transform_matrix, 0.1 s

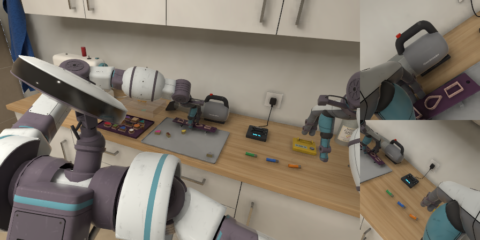R 384 -633 234, 0 0 -100, 100 0 0, 119, tips 21 -14 152, 30 130 154, 6 130 155. L 784 -214 36, 4 -1 -100, -97 26 -4, 43, tips 21 -26 153, 34 -89 155, 9 -90 154. Base. Camera -274 -297 623, 87 13 -48, 16 -99 3
right matrix: 0.000 1.000 0.000 0.384 1.000 0.000 0.000 -0.633 0.000 0.000 -1.000 0.234; gripper: 0.119; thumb: 0.021 -0.014 0.152; index: 0.030 0.130 0.154; middle: 0.006 0.130 0.155
left matrix: -0.256 -0.966 0.042 0.784 -0.967 0.256 -0.007 -0.214 -0.004 -0.043 -0.999 0.036; gripper: 0.043; thumb: 0.021 -0.026 0.153; index: 0.034 -0.089 0.155; middle: 0.009 -0.090 0.154
base: 0.000 0.000 0.000

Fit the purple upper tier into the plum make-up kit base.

right matrix: 0.000 1.000 0.000 0.384 1.000 0.000 -0.001 -0.633 -0.001 0.000 -1.000 0.234
left matrix: -0.256 -0.966 0.041 0.783 -0.967 0.256 -0.008 -0.213 -0.003 -0.042 -0.999 0.058; gripper: 0.028; thumb: 0.023 -0.045 0.149; index: 0.033 -0.079 0.153; middle: 0.008 -0.081 0.152
